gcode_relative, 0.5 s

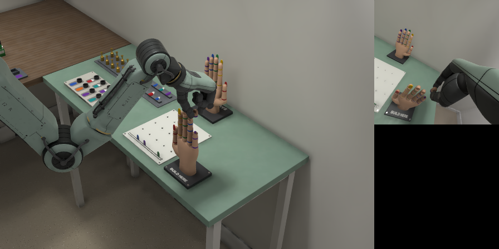R 643 -41 253, 5 2 -100, 99 11 6, 2, tips 20 41 148, 22 71 150, 8 54 77, -13 52 68. Base. Camera 159 -1067 1066, 32 73 -60, 91 -41 0

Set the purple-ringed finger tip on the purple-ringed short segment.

G91 G1 X-0.2 Y-1.0 Z-40.7 A0.1 B-0.3 C-7.6 S0.0
M100 (thumb) -0.1 -2.7 1.7
M100 (index) -0.4 1.9 0.1
M100 (middle) 0.0 0.6 -1.1
